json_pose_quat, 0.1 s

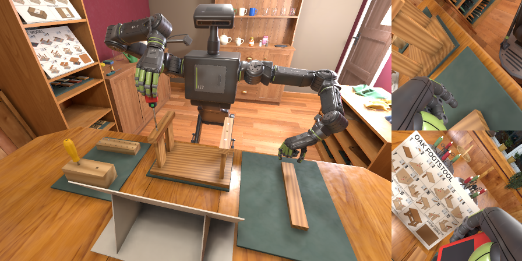R 488 -125 1147, 10 -14 -99, 98 18 7, 35, tips 4 20 123, 22 68 125, 5 72 125, -13 76 121, -28 80 110. L 363 411 840, 13 0 -99, 1 100 0, 40, tips 15 -9 124, 15 -84 125, 6 -44 74, -10 -40 66, -21 -39 60. Base. Camera 1055 164 1397, -81 -20 -56, -24 97 0
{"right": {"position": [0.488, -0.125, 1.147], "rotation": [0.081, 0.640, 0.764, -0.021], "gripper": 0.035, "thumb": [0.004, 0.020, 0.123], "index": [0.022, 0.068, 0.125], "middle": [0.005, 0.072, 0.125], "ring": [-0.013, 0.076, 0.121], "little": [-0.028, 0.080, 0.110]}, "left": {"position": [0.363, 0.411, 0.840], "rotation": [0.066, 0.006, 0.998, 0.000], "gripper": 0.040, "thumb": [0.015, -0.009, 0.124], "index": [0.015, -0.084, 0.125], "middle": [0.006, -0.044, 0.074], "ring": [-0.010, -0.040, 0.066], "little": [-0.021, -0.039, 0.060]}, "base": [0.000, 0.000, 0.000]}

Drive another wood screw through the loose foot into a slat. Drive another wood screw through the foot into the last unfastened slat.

{"right": {"position": [0.487, -0.125, 1.141], "gripper": 0.021, "thumb": [0.008, 0.052, 0.113], "index": [0.020, 0.054, 0.120], "middle": [0.005, 0.063, 0.122], "ring": [-0.013, 0.073, 0.121]}, "left": {"gripper": 0.039, "index": [0.016, -0.084, 0.125]}}
